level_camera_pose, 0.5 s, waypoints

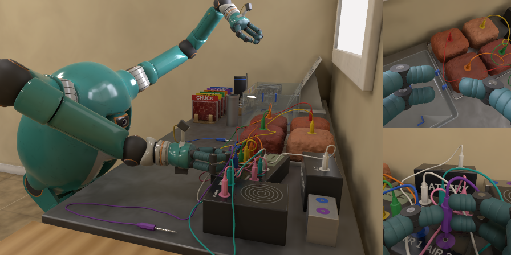R 91 258 685, 99 4 -14, -14 -8 -99, 3, tips 0 -11 129, 12 9 131, -12 10 130. L 245 -3 1266, 50 66 -56, -75 0 -66, 22, tips 0 20 130, 12 -20 131, -12 -19 130. Base. Camera 346, 0 26 97, 100 1 0
R523565421599504486486492401003t500500500i500500500m500500500 L561499566550566444425500434022t500500500i500500500m500500500 B500500500

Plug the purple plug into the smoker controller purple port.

R523567421599504486486492401000t500519486i500484489m500483490 Li500500499
